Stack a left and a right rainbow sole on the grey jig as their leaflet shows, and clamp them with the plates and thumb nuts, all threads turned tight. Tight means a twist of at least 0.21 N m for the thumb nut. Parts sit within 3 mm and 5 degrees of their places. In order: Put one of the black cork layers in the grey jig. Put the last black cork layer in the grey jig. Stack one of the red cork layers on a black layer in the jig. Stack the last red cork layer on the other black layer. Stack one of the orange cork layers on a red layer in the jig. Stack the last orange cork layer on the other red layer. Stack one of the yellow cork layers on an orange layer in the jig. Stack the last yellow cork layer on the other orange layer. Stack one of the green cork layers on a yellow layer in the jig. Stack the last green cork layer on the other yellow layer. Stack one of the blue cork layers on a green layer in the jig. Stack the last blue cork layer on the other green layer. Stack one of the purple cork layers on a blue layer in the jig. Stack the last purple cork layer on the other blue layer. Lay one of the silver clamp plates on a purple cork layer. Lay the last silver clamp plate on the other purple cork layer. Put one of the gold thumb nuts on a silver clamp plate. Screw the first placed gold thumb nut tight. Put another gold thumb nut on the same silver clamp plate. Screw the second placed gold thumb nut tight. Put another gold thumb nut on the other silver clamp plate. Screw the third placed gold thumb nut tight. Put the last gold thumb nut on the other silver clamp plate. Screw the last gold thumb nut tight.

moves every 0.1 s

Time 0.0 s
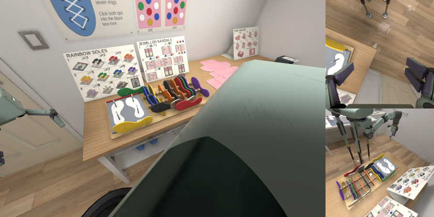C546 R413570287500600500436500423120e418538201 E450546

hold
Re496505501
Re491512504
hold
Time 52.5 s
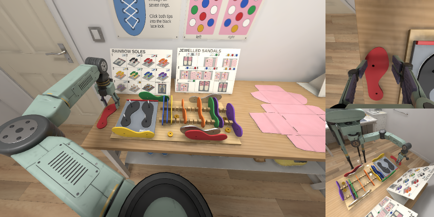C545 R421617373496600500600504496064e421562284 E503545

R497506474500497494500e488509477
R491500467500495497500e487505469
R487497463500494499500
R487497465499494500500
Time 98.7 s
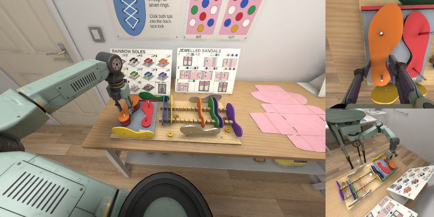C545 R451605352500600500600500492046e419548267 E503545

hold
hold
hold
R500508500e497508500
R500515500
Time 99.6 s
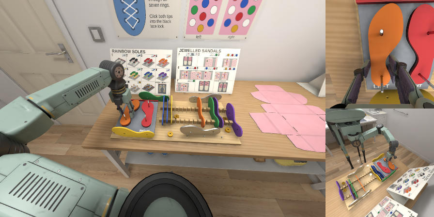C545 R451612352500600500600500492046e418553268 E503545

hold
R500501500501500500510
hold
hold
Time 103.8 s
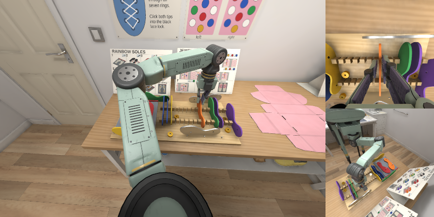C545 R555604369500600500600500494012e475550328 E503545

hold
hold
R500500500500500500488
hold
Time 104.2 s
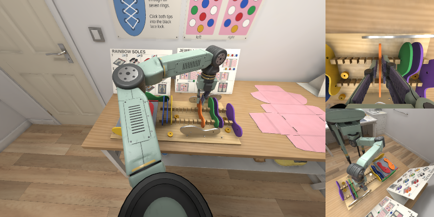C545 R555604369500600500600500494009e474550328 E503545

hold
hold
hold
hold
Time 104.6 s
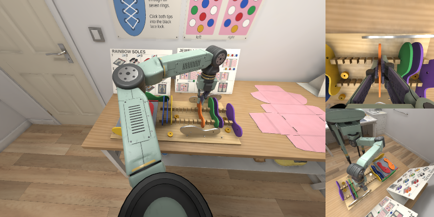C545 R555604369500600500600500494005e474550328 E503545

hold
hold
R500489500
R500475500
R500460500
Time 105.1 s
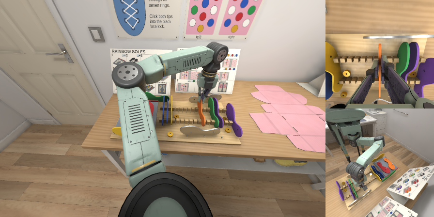C545 R555599369500600500600500494005e475548327 E503545

R500453500
R500458500
R500471500
R500487500
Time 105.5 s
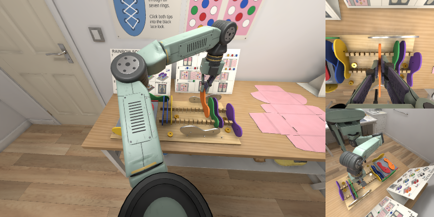C545 R555582369501600500600499494005e478541325 E503545

hold
R500500500
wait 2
R500499500
R498498500
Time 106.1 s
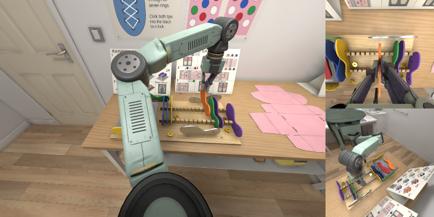C545 R555581369500600500600500494005e478540325 E503545

R489498500
R477499501500500499500
R460499501500500497500
R446500501499500497500
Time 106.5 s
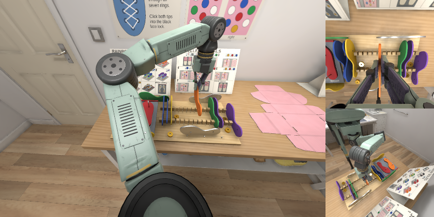C545 R542581369503600500600497494005e470540322 E503545

R439500501499500497500
R438500501499500497500e453513477
R434500501499500496500
R435500501499500497500
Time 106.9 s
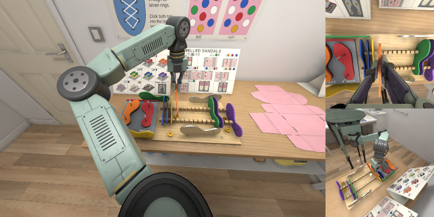C545 R519581369508600500599492494005e449545312 E503545

R436500501499500497500
R436500501500500497500
R434500501500499497500
R434500501500499497500
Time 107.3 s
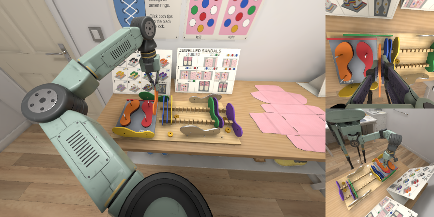C545 R488580370514599500599486495005e435550300 E503545

R435500501499500497500e480502473
R435500501499500497500e485497475
R435500501500500497500
R436500501500500497500
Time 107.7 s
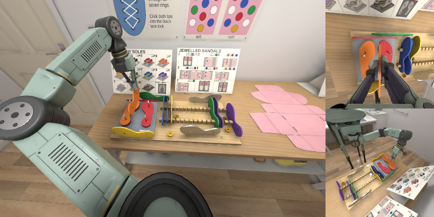C545 R460580370519598499598481494005e427551290 E503545

R435500502500500497500e494497487
R436501501500500497500e497493491
R435501501500500497500
R438506501500500498500
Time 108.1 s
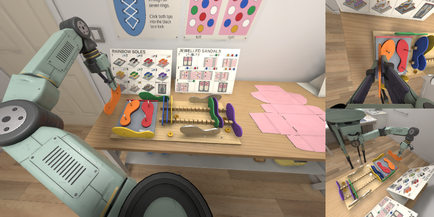C545 R432581370525597499597475494005e425551286 E503545

R454523501500500499500
R474539502500500500500e494513496
R488550501e491516492
R496550500e491517491
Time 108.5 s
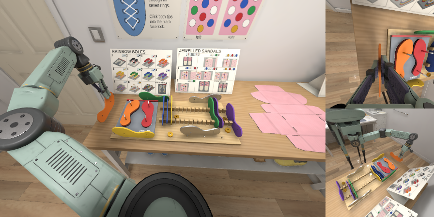C545 R422598371526597498596474494005e423557285 E503545

R501539500
R501526500500500500530
R500512501
hold
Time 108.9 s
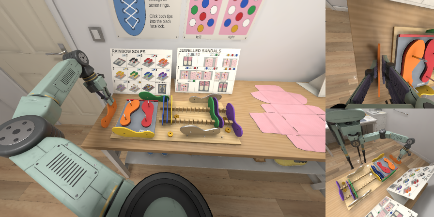C545 R422607371526597498596474494013e421562284 E503545

hold
hold
hold
hold
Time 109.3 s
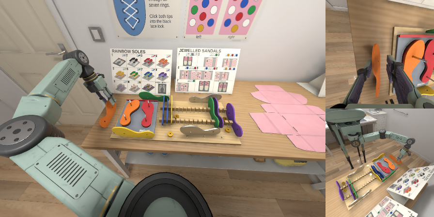C545 R422607371526597498597474494036e421562284 E503545

hold
R499501500500500500528
R495507500501500504500
R491515500501500510500
R487520500501500514500
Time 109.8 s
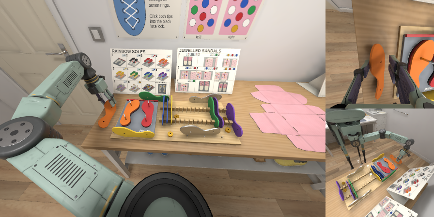C545 R419611371516599499598484494051e420562283 E503545

R486522499501500515500
R491517490501502512500
R499510480501504508500
R506503469500506505500
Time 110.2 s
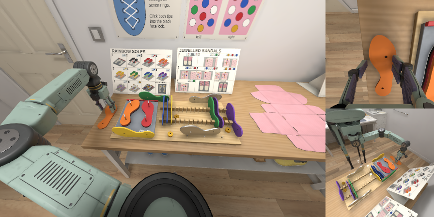C545 R417618365501600500600499490064e418561276 E503545

R511499464500507502500
R510497468500506500500
R508497477500504499500
R504499489
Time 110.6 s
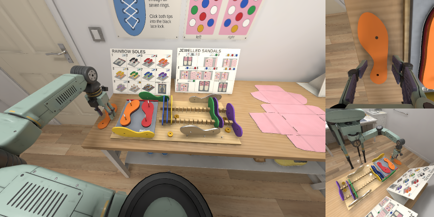C545 R421617353499600501598501483064e415559263 E503545

hold
R500500500
hold
hold
R499504500499499500500
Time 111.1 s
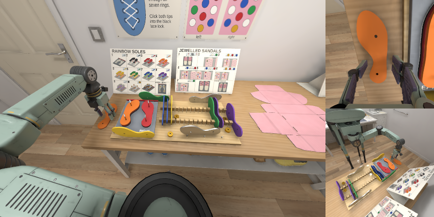C545 R421617353500600500598500483064e415559263 E503545

R498509499
R499510499500499500500
R500509499
R500505500
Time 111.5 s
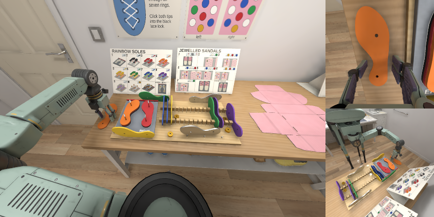C545 R420620353500600500599500484064e415561263 E503545

hold
hold
R500500500500500500460
R500500500500500500460
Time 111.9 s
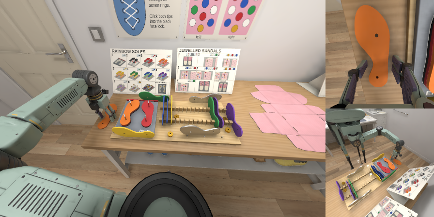C545 R420621353500600500599500484063e415561263 E503545

R500500500500500500460
R500500500500500500460
R500500500500500500460
R499500500500500500460
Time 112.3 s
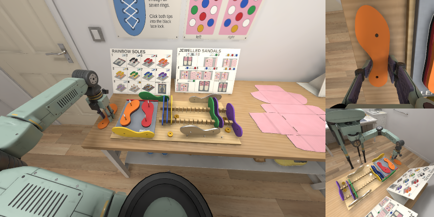C545 R420621353500600500599500484043e415561263 E503545

R499501500500500500490
R500501500500500500490
R500501500500500500490
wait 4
R500491500
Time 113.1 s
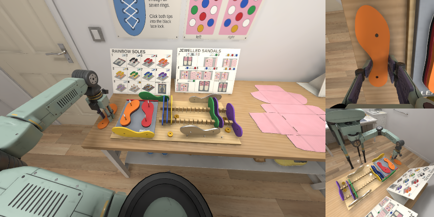C545 R420621353500600500599500484042e415561263 E503545

R500479500
R500462500
R503451500
R514450500500499500500
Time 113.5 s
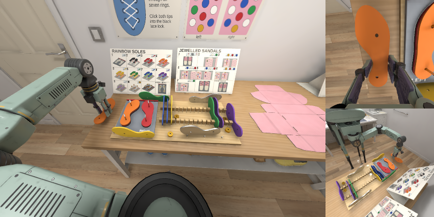C545 R420607353500600500599500484042e416554263 E503545

R528457500
R544476499499498500500
R557491499499497500500
R562500499500497500500
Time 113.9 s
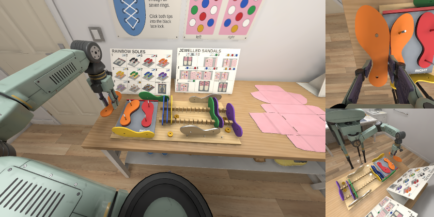C545 R438595352499600500599501487042e420546265 E503545

R562500499500497499500
R562500498500497499500e503504520
R561500498500497499500e503509525
R559501499500497499500
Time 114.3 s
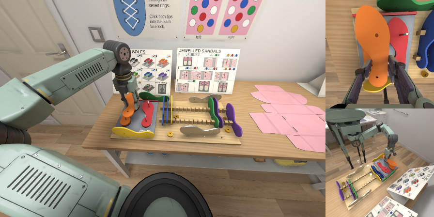C545 R464595352499600500600501492042e422546273 E503545

R553501499500497499500
R536505499
R520510499
R507508500
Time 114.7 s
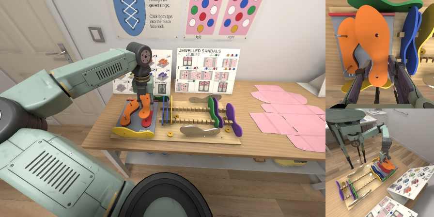C545 R480597351500600500600500494042e425544280 E503545

hold
hold
hold
hold
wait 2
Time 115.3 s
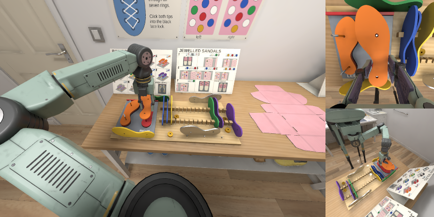C545 R481598351500600500600500494042e425544280 E503545

R500504500500499500500e498505501
R500508500500498500500e496512503
R500511500e495516504
R500512500e496515504
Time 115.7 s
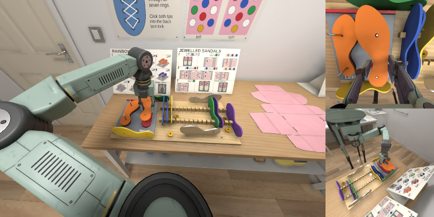C545 R481601351500600500600500496042e424548281 E503545

R500512500e497511503
R500510500
R500506500
hold
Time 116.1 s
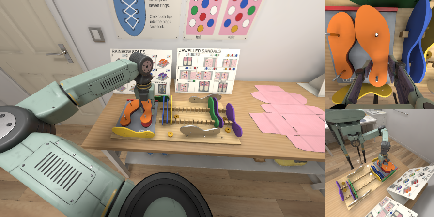C545 R481605351500600500600500496042e423552282 E503545

hold
hold
hold
hold
R500508500
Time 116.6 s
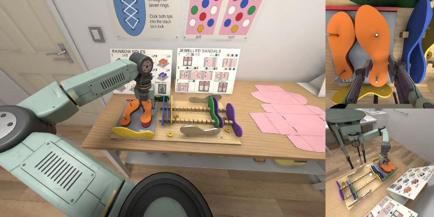C545 R481605351500600500600500496042e423552282 E503545

R500515500
R500518500
R500515500
R500509499
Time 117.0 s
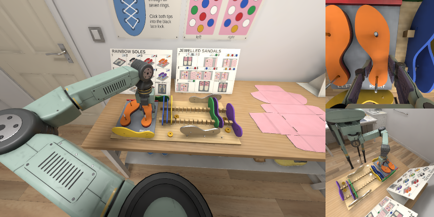C545 R481612351500600500600500496042e422555282 E503545

R500503500
hold
hold
R500501500500500500510
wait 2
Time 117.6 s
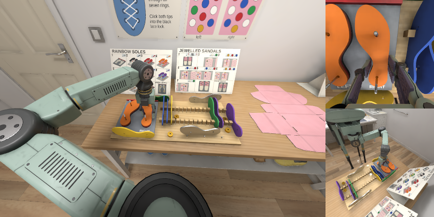C545 R481612351500600500600500496046e422555282 E503545

hold
hold
hold
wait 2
R500490500
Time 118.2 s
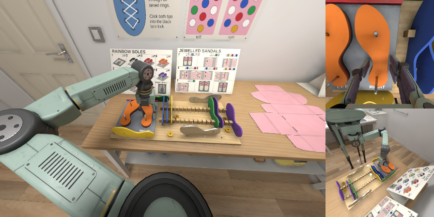C545 R481612351500600500600500496053e422555282 E503545

R500478500
R499463499500499500500
R497454497500496500460
R491460490500485500500
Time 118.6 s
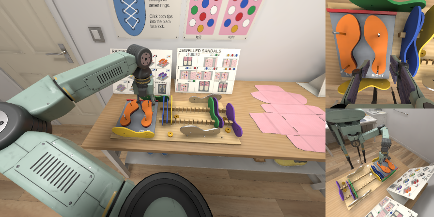C545 R480596350500600500600500501052e424548281 E503545

R484474483500474500500
R479488479500467500500
R479497478499466500500e491500471
R479500477499465500500e489508473
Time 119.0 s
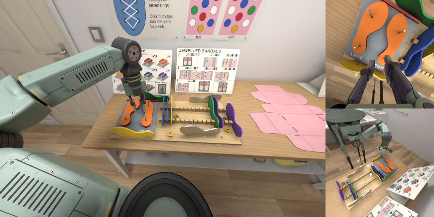C545 R471591341500600500588500547021e422543269 E503545

R479501477499466500500e492503470
R479500477499466500500e496497468
R479500477500465500500e494506471
R479500478500466500500e494507471
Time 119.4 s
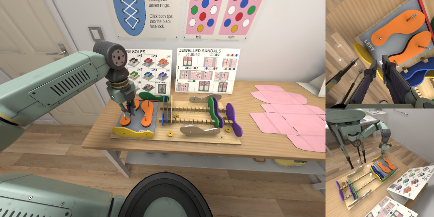C545 R462591332500600501555499584013e419545255 E503545

R479501478499467500500e499498469
R479502478499467500500e503492467
R481506480499469500500e504493469
R487511486500478500500e503498480
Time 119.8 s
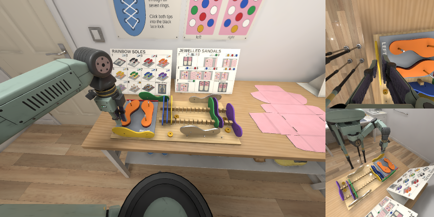C545 R454593323500600500511500599013e419544242 E503545

R494514493500489500500
R498511498
hold
R500500500
hold
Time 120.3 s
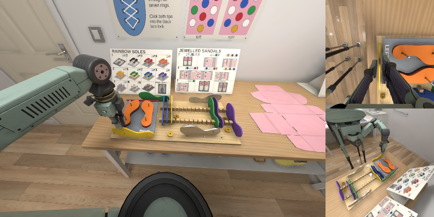C545 R453596322500600500506500600013e419545239 E503545

hold
R500504500
R501508499
R501512499
R500513500
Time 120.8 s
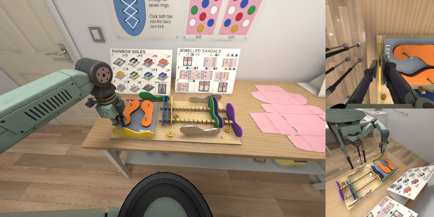C545 R453599321500600500506500600013e418546238 E503545

R500513500
R500511500
hold
R500502500
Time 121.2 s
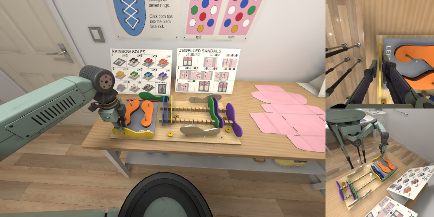C545 R453604321500600500506500600013e418547238 E503545

hold
R500500500500500500487
hold
hold
hold
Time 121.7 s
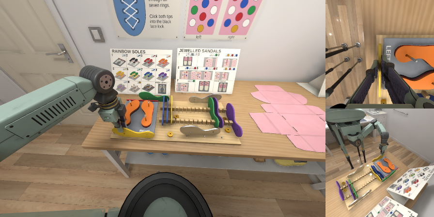C545 R453604321500600500506500600006e418547238 E503545

hold
hold
hold
hold
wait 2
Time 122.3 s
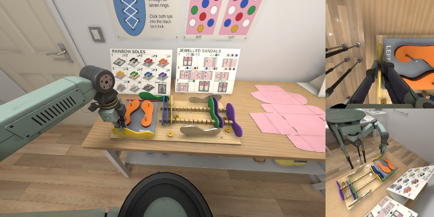C545 R453604322500600500506500600005e418547238 E503545

R500489500
R500476500
R500460500e502494504
R500452500e500498509
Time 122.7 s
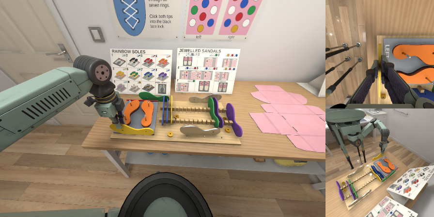C545 R453594322500600501506499600005e419545239 E503545

R500460500e501496509
R500472500
R501486501
hold
